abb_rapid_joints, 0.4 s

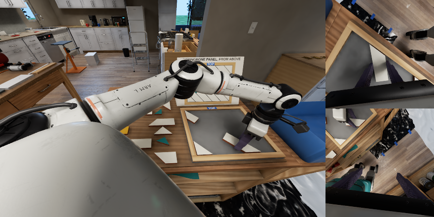R joints -6 138 40 121 -36 85 -131, 299 -222 308, 0 0 -100, 0 -100 0, 128. L joints 93 -1 -106 51 102 -80 -37, 566 6 41, 0 0 -100, -100 -6 0, 47. Torso joints 397. Base. Head 46 42. Camera 128 60 492, 52 53 -67, 72 -70 0
T_ROB_R: MoveAbsJ [-6.5,137.6,39.6,120.7,-36.1,85.2,-131.2], vmax, fine, tool0;
T_ROB_R: g_MoveTo 128.0;
T_ROB_L: MoveAbsJ [92.8,-0.6,-105.9,50.7,102.4,-79.7,-37.0], vmax, fine, tool0;
T_ROB_L: g_MoveTo 47.4;
Set_torso [396.6];
Set_base [0.0,0.0,0.0];
Set_head [45.8,42.0];

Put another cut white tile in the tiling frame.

T_ROB_L: MoveAbsJ [92.3,-0.6,-105.9,50.6,102.1,-79.3,-36.5], vmax, fine, tool0;
T_ROB_L: g_MoveTo 57.4;
